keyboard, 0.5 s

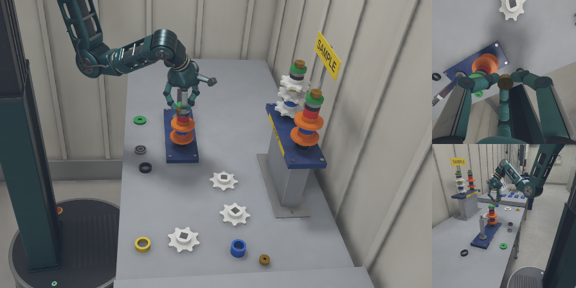R -38 777 1149, 0 100 -1, -77 -1 -64, 25, tips 0 -18 152, 20 11 152, -18 10 152. Base. Camera 995, 5 62 78, 100 -9 0

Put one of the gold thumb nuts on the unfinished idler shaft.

> d2 r10 w57 q11 x15
